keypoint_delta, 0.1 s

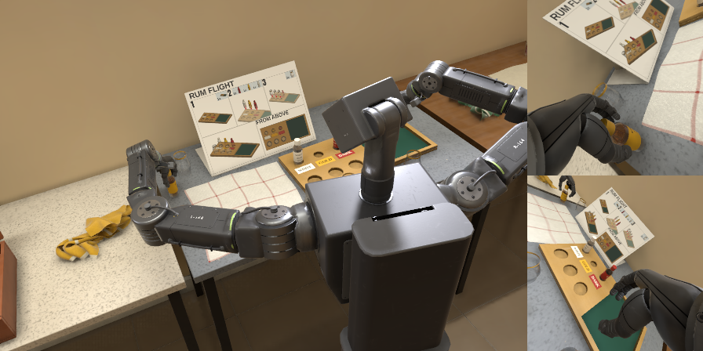R 333 789 1173, 0 100 0, -72 0 70, 41, tips 13 13 105, 20 66 106, 6 67 106, -8 34 56, -18 33 50. L -392 922 1134, 1 100 0, -16 0 -99, 42, tips 12 -12 104, 20 -67 105, 5 -67 105, -8 -34 55, -18 -33 50. Base. Camera 991, -6 64 77, 100 9 0

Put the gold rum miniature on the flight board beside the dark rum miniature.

R500500500503500497497500503t500500500r500500500l500500500 L500500500501500506499500494t500496500i500504500m500504500r500500499l500500500 B500500500
